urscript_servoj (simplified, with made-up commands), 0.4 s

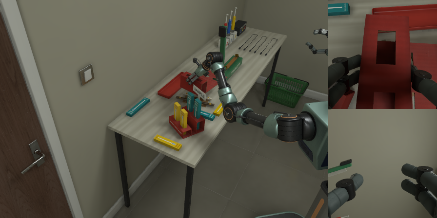R joints 50 1 135 49 -79 6, 487 -67 530, 63 73 25, -15 -20 97, 50, tips 0 -34 146, 12 33 146, -12 33 147. L joints 62 20 68 -4 -99 112, 714 477 210, 46 35 -82, 61 -79 0, 53, tips 0 38 145, 12 -32 146, -12 -33 146. Torso joints 637. Base. Camera -714 908 1130, 78 -14 -61, -18 -98 0
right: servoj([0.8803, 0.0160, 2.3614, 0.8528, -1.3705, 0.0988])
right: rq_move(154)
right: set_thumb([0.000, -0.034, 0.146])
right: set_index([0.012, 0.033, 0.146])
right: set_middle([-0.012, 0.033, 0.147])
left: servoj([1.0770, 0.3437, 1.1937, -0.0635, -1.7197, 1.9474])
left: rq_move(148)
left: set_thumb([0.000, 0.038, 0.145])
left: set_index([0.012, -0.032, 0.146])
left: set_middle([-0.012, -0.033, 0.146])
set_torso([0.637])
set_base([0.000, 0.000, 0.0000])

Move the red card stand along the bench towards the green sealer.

right: servoj([0.8795, 0.0170, 2.3607, 0.8532, -1.3694, 0.0983])
right: set_middle([-0.012, 0.032, 0.147])
left: servoj([0.9407, 0.1759, 1.4549, -0.1999, -1.8564, 1.9998])
left: rq_move(177)
left: set_thumb([0.000, 0.027, 0.144])
left: set_index([0.012, -0.024, 0.145])
left: set_middle([-0.012, -0.025, 0.145])
set_base([0.000, 0.000, -0.0001])
